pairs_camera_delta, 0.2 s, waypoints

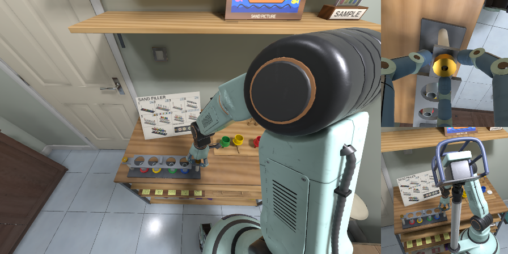R 39 176 667, -3 67 74, -33 70 -64, 37, tips 0 -26 146, 23 13 146, -23 13 146. Base. Head 0 50. Camera 768, 0 -64 -76

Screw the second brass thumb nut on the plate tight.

position x=+0 y=+0 z=+0 rotation rx=+1.2 ry=-19.7 rz=-22.3 grip=+1 thumb thumb_x=+0 thumb_y=+1 thumb_z=+0 index index_x=-1 index_y=-1 index_z=+0 middle middle_x=+0 middle_y=-1 middle_z=+0 | base forward=+0 left=+0 turn_left=+0.0 | head pan=-0.2 tilt=+0.0
